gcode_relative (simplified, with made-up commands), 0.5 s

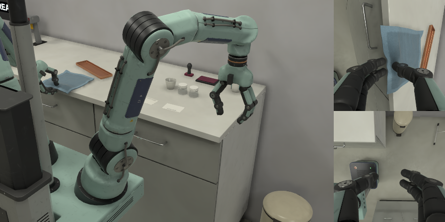R 384 -475 182, 0 0 -100, -5 -100 0, 58, tips 0 -41 177, 15 39 178, -15 39 178. L 480 480 14, 64 0 -77, 77 0 64, 14, tips 0 18 176, 15 -18 178, -15 -18 178. Camera -684 -843 766, 77 44 -46, 51 -86 2

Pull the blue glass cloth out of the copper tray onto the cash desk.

T1 G91 G1 X0.0 Y0.0 Z0.0 A0.0 B0.0 C0.0 S58.0
T2 G91 G1 X3.4 Y0.4 Z4.6 A0.0 B0.0 C0.0 S0.0
T2 M100 (thumb) 0.0 -8.6 0.5
T2 M100 (index) 0.0 5.4 0.0
T2 M100 (middle) 0.0 5.4 0.0
